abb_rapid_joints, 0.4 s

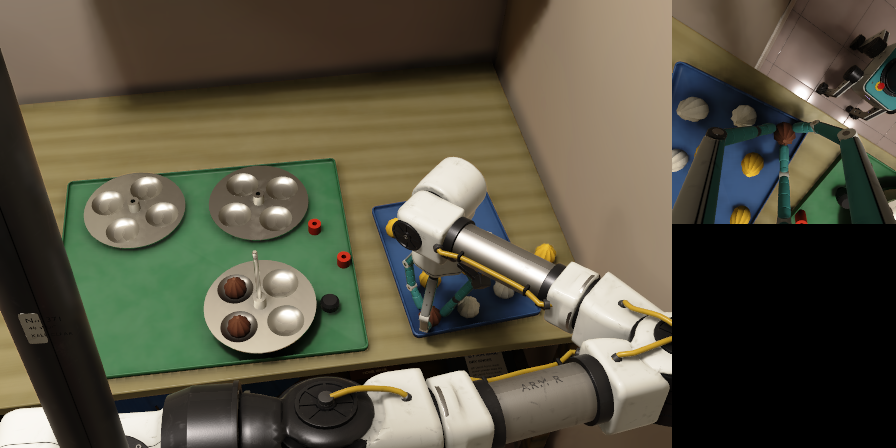R joints 79 84 -84 129 82 -83 -50, 432 -404 25, 0 0 -100, -9 100 0, 30, tips 0 -21 199, 18 11 199, -19 11 199. Torso joints 294. Base. Camera -328 -182 1164, 64 -6 -76, -8 -100 1
MoveAbsJ [78.6,84.3,-84.3,129.4,81.9,-83.2,-49.9], vmax, fine, tool0;
g_MoveTo 30.1;
Set_thumb [0.0,-20.8,199.2];
Set_index [18.5,10.8,199.3];
Set_middle [-19.1,11.2,199.1];
Set_torso [293.8];
Set_base [0.0,0.0,0.0];

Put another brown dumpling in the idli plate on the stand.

MoveAbsJ [79.8,84.1,-83.1,130.1,83.5,-85.1,-49.0], vmax, fine, tool0;
g_MoveTo 15.1;
Set_thumb [0.0,-16.1,198.0];
Set_index [12.3,7.3,197.7];
Set_middle [-13.1,7.6,197.6];
Set_base [0.1,-0.1,0.0];
